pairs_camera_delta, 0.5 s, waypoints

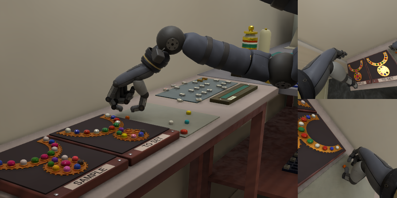R -58 36 1212, -4 97 24, -99 -7 13, 9, tips 17 30 106, 18 64 108, 6 43 74, -10 40 66, -21 39 60. L -75 -231 856, -4 97 25, 95 11 -29, 96, tips 15 12 123, 21 -106 124, 4 -106 125, -13 -107 122, -28 -104 102. Camera 360, 4 -97 -25

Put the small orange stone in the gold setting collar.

R: position x=-1 y=+9 z=+3 rotation rx=+0.2 ry=+0.0 rz=+0.1 grip=-1 thumb thumb_x=+0 thumb_y=+2 thumb_z=+0 index index_x=+0 index_y=-2 index_z=+0 middle middle_x=+0 middle_y=+0 middle_z=+0 ring ring_x=+0 ring_y=+0 ring_z=+0 little little_x=+0 little_y=+0 little_z=+0 | L: position x=+0 y=+0 z=-1
